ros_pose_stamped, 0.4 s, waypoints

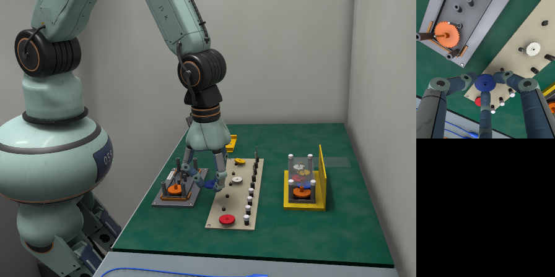R 377 -223 59, 0 0 -100, 100 -5 0, 31, tips 0 -24 147, 20 11 147, -20 11 146. Base. Camera 426 -980 475, -6 92 -38, 100 3 -8
pose: {position: {x: 0.3773, y: -0.2228, z: 0.0586}, orientation: {x: 0.725, y: 0.689, z: -0.001, w: 0.001}}
gripper: {position: 0.0305}
thumb: {thumb_x: 0.0000, thumb_y: -0.0240, thumb_z: 0.1466}
index: {index_x: 0.0199, index_y: 0.0110, index_z: 0.1468}
middle: {middle_x: -0.0201, middle_y: 0.0114, middle_z: 0.1462}
base: {forward: 0.0000, left: 0.0000, turn_left: 0.000}

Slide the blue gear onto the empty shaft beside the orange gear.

pose: {position: {x: 0.3105, y: -0.1727, z: 0.0850}, orientation: {x: 0.693, y: 0.721, z: -0.001, w: -0.003}}
gripper: {position: 0.0155}
thumb: {thumb_x: 0.0000, thumb_y: -0.0190, thumb_z: 0.1446}
index: {index_x: 0.0129, index_y: 0.0070, index_z: 0.1438}
middle: {middle_x: -0.0140, middle_y: 0.0084, middle_z: 0.1442}
base: {forward: -0.0001, left: -0.0001, turn_left: 0.000}
